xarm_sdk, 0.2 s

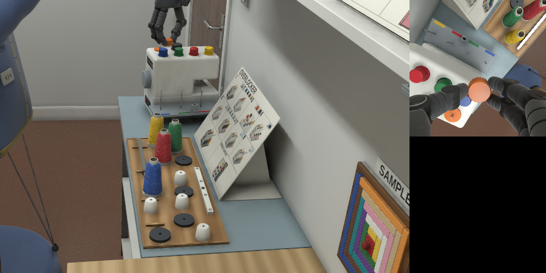R 647 159 322, -1 0 -100, -69 -72 1, 28, tips 0 -25 176, 15 25 177, -15 25 178. Base. Camera 786 -1751 905, 1 90 -45, 100 3 8
arm.set_servo_cartesian([646.5, 159.3, 322.2, 179.6, 0.0, -43.5])
arm.set_gripper_position(155)
arm.move_thumb(0.0, -25.2, 176.1)
arm.move_index(15.2, 24.9, 177.4)
arm.move_middle(-15.2, 25.0, 178.0)
base.move(0.0, 0.0, 0.0)

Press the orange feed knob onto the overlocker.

arm.set_servo_cartesian([633.0, 212.3, 335.2, 179.6, 0.3, -41.9])
arm.set_gripper_position(71)
arm.move_thumb(0.0, -13.2, 172.1)
arm.move_index(15.2, 16.5, 175.0)
arm.move_middle(-15.2, 14.6, 175.0)
base.move(0.0, 0.1, 0.0)
